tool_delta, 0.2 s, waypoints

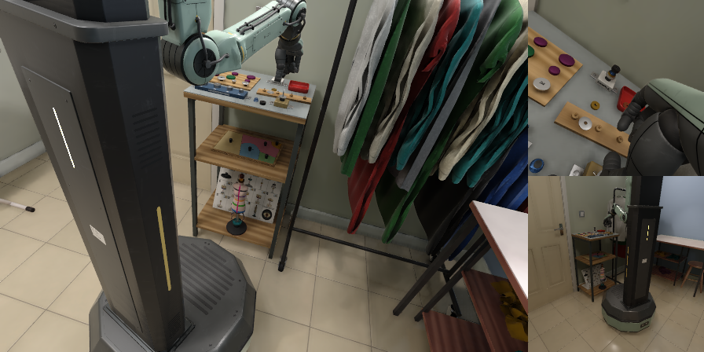R 102 310 989, 0 100 0, 31 0 95, 20, tips 22 29 129, 23 84 131, 8 52 89, -13 48 80. Base. Camera 1209, 8 60 80, 99 -13 0

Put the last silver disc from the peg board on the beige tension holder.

R528532506500500499501t500500500i500500500m500500500r500500500 B500500500
